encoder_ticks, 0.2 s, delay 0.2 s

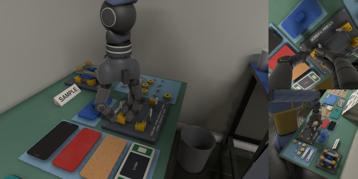R joints 115 -1 -108 122 -62 12 -54, 477 172 846, 0 -1 -100, -7 -100 1, 18, tips 0 -20 176, 15 19 178, -15 21 178. Torso joints 562. Camera 114 341 1157, 75 -44 -50, -49 -87 4
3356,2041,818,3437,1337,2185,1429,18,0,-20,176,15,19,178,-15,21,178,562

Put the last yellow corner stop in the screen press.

3348,2038,812,3436,1339,2175,1429,3,0,-6,171,15,9,175,-15,10,174,562
